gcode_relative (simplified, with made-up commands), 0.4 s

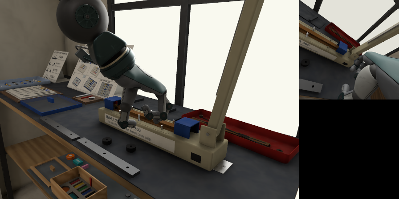R 76 -387 128, -1 -1 -100, 2 -100 1, 24, tips 16 19 106, 16 73 107, 6 43 74. Base. Camera -299 -219 310, 87 -41 -28, -42 -91 3

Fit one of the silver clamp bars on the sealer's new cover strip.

G91 G1 X-2.7 Y-0.2 Z0.2 A0.0 B-0.5 C-1.2 S22.4
M100 (thumb) 0.9 -1.7 1.4
M100 (index) 0.4 2.6 1.6
M100 (middle) 0.0 -0.1 1.0
